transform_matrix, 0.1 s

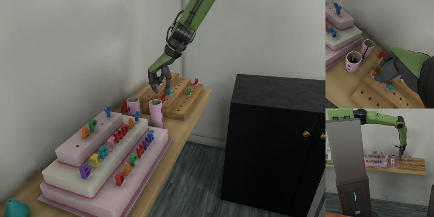R 208 -622 114, -9 8 -99, 92 -38 -11, 11, tips 15 28 125, 16 65 126, 7 43 74, -10 40 66. Base. Camera 333 184 478, -14 -87 -48, -98 18 -4
matrix: 0.388 0.917 -0.089 0.208 0.921 -0.382 0.082 -0.622 0.041 -0.114 -0.993 0.114; gripper: 0.011; thumb: 0.015 0.028 0.125; index: 0.016 0.065 0.126; middle: 0.007 0.043 0.074; ring: -0.010 0.040 0.066
base: 0.000 0.000 0.000

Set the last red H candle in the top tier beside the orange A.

matrix: 0.468 0.878 -0.099 0.208 0.883 -0.462 0.077 -0.623 0.022 -0.124 -0.992 0.112; index: 0.015 0.066 0.126; ring: -0.010 0.040 0.065
